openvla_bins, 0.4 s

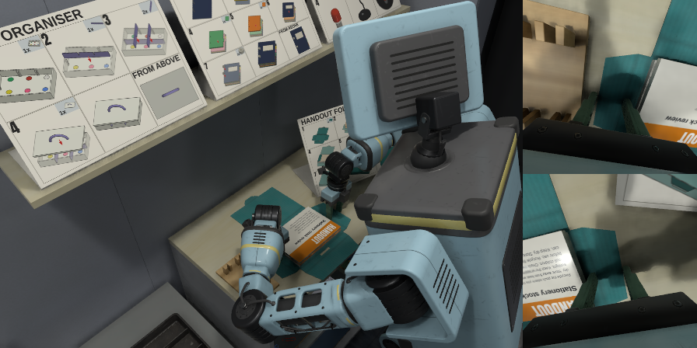R 259 136 1466, 3 79 61, 72 -44 54, 46. L 38 280 1313, 9 75 65, 73 -49 47, 45. Base. Camera 1063, -6 -77 -63

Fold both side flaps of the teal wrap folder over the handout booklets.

127 126 125 128 128 128 104 128 125 126 128 128 128 104 128 128 128
